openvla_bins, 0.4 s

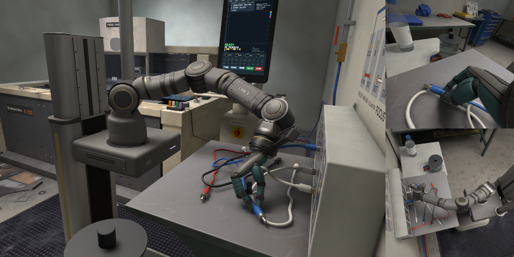R 128 162 537, 16 96 -24, -99 16 -2, 0, tips 14 29 105, 16 44 105, 6 37 57. Base. Camera 318, 3 -96 -28

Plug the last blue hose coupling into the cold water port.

129 121 127 128 128 128 1 128 128 128 128 128 128 128 128 127 128 128 128
